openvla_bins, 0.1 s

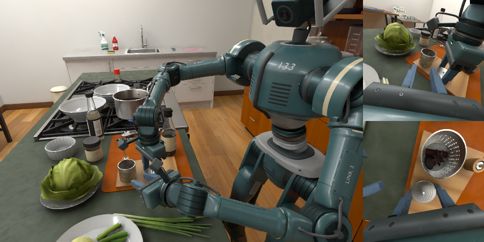R -100 173 759, 0 90 44, -64 -33 69, 59. L -117 174 654, -67 -1 74, 71 -32 63, 34. Base. Camera 513, -1 -90 -44

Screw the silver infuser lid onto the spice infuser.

128 119 124 128 128 128 111 128 128 128 128 128 128 171 128 128 128
